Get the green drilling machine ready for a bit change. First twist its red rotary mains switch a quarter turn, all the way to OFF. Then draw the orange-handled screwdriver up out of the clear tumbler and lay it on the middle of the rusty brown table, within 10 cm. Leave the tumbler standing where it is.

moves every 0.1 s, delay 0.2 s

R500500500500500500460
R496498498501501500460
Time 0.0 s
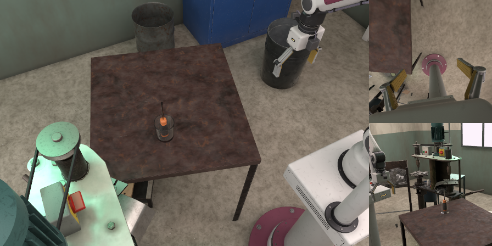C554 R595712466500600500590500545144

R491495494503503500460
R478490485507506501500
R465486475512509503460
R452483466515510507460
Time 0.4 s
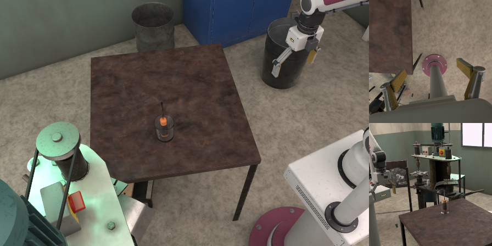C554 R592710464500600503591499542125

R445483459515509511460
R441485455513506515460
R440487452510504517460
R440489450507501519460
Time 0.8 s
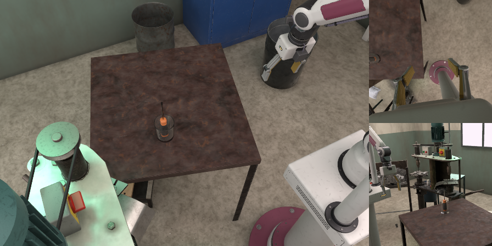C554 R572704449489597523595503531084

R441490448505498520463
R442491447503495520500
R443491445502493520500
R443491445500492521500
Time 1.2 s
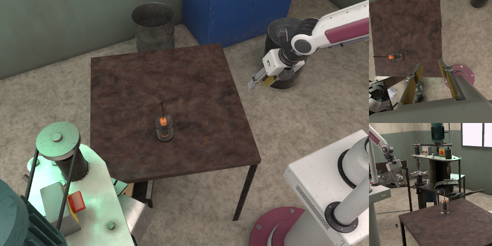C554 R555701434470591529592520533034

R444490443499491521500
R444489443498490521500
R445488441498489520500
R444487440497489520500
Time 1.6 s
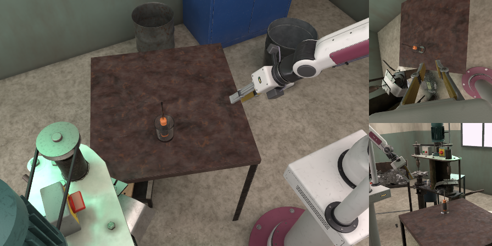C554 R536697415447581525582540541034

R444486439496489520500
R444484439495489520500
R444482440495489520500
R445481442494489520500
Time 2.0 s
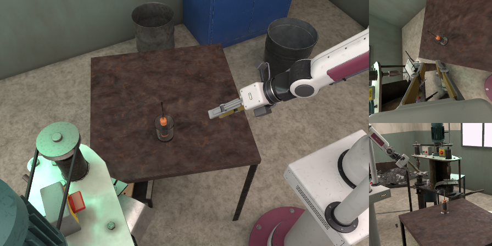C554 R517692396428568515565559548034

R445480444493490520500
R445479445491490520500
R444478446489490520500
R445478446487490520500
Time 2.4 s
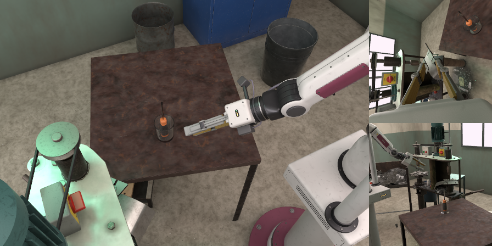C554 R497685373412547499541577548034

R446479446484490519500
R447480445481489518500
R448480444478488517500
R451482444475486515500
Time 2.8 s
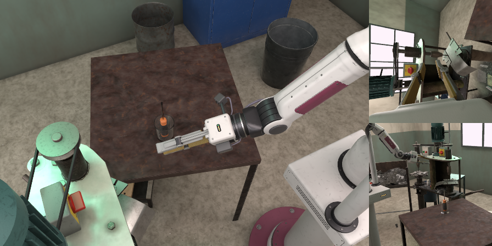C554 R481678356406528484521590538034

R456484446473485512500
R465489455476485509500
R476493468481488506500
R486497482488492503500
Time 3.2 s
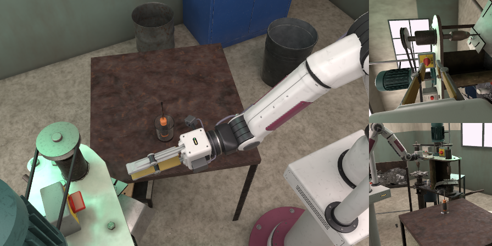C554 R465672337407507463503599510034

R493499493
hold
hold
hold
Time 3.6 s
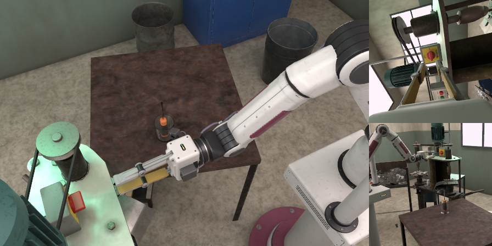C554 R462671332410500456500600500034

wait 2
R493501498
R486501494
R473502488
R464502484
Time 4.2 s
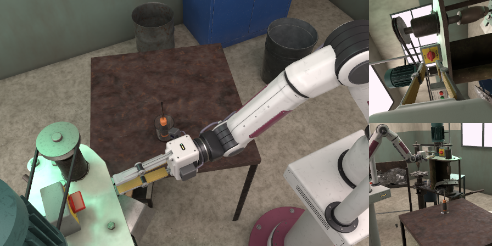C554 R460671332410500456500600500034

R459502482
R462501483
R469501486
R477501489500500500500
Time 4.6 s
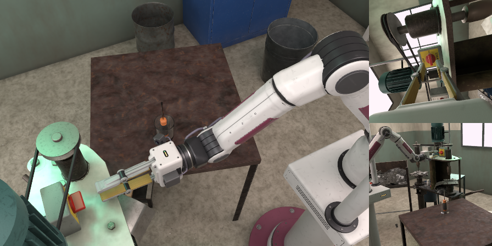C554 R447672326410500456500600500034

R487500493
R494499497
hold
R500500500500500500466
